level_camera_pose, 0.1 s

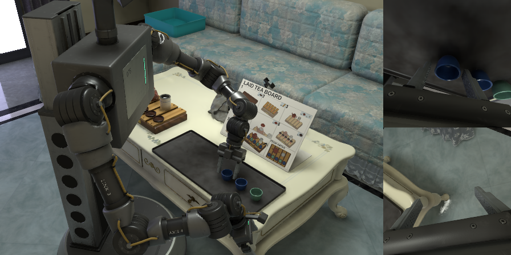R 205 957 793, 49 87 4, -8 9 -99, 110. L 152 1015 1214, -19 94 -28, 84 0 -55, 65. Base. Camera 1505, 0 54 84, 100 0 0
R551739448549587504492509401110 L538754554481594472584500445065 B500500500

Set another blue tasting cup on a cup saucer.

L538754554481594471584500445046
